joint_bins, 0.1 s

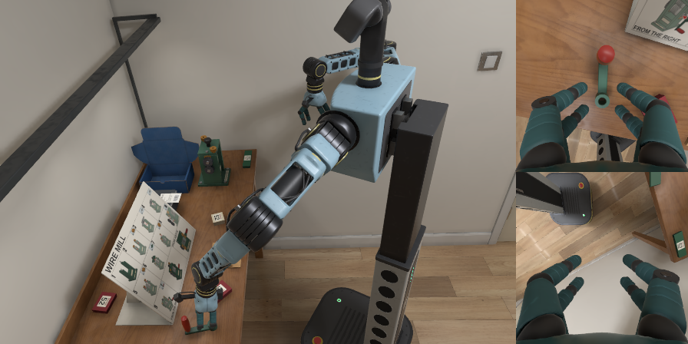R joints 65 75 -67 139 85 -93 62, 329 -238 1141, 0 0 -100, 100 0 0, 55, tips 18 -35 131, 19 36 131, -19 35 131, -19 -36 131. L joints 39 83 -93 87 -111 28 -25, 321 540 862, 16 12 -98, 70 -72 3, 39, tips 19 28 131, 19 -27 131, -19 -28 131, -19 28 131. Torso joints 887. Base. Camera -254 972 1897, 48 -65 -59, -84 -54 -8

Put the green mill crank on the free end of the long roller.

128 128 128 128 128 128 128 127 128 128 128 128 128 128 128 128 128 128 128 128 128 128 128 128 128 128 128 90 128 128 128 128 128 128 128 128 128 128 128 128 128 128 128 128
